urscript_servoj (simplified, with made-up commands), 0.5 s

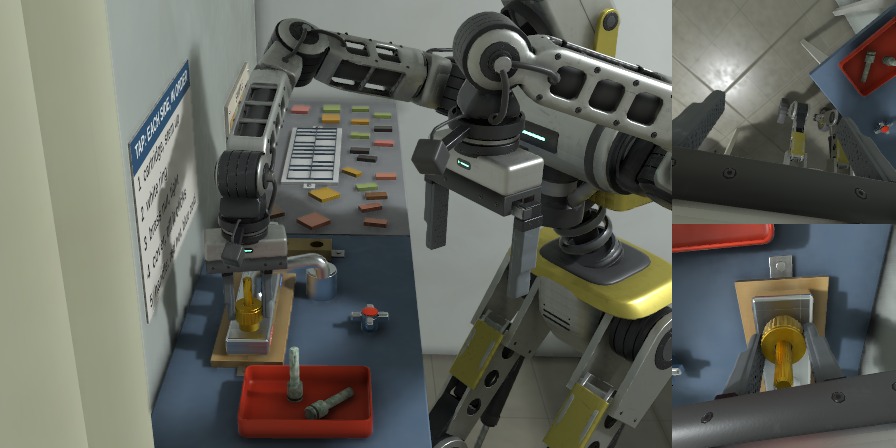R joints 109 18 -124 75 -64 70 163, 523 -111 71, 0 -1 -100, 90 -43 0, 38. L joints 127 44 -104 74 113 -109 30, 477 292 317, 0 0 -100, 0 -100 0, 110. Torso joints 336. Base. Camera 1023 858 728, -50 -75 -43, -83 56 0
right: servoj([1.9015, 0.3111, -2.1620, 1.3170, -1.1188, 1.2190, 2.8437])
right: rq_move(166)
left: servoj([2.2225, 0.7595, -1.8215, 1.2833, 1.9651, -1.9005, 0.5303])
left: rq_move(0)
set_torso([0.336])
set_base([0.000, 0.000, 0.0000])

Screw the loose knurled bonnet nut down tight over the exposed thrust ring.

right: servoj([1.9045, 0.3140, -2.1641, 1.3238, -1.1220, 1.2084, 2.8660])
right: rq_move(120)
set_base([0.000, 0.000, 0.0001])
